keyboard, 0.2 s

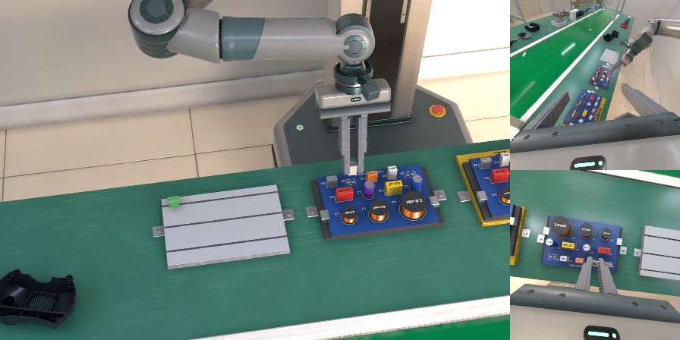R 163 1241 1027, 4 94 -33, -99 -1 -14, 15. L 576 995 1061, -76 58 -31, -54 -29 79, 128. Base. Camera 1306, -1 77 63, 100 2 0

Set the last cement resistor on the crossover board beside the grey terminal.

R> f6 x15
